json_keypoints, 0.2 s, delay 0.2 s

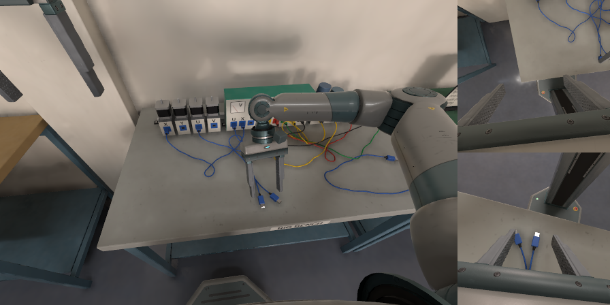R 410 -162 72, -50 -6 -87, -12 99 -1, 80. L 456 257 422, 0 0 -100, 0 -100 0, 128. Base. Camera 133 -8 590, 65 -8 -75, -12 -99 0
{"right": {"points": [469.5, -154.6, 175.7, 415.7, -211.6, 72.0, 404.1, -112.6, 71.5]}, "left": {"points": [456.3, 257.5, 542.3, 455.9, 183.3, 422.5, 456.0, 331.3, 422.2]}, "base": [0.0, 0.0, 0.000]}

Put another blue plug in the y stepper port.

{"right": {"points": [472.4, -149.4, 176.0, 414.8, -201.6, 71.9, 410.1, -102.1, 72.2]}, "left": {"points": [455.6, 257.2, 542.8, 455.3, 183.0, 422.9, 455.4, 331.0, 422.6]}, "base": [-0.1, 0.0, 0.000]}
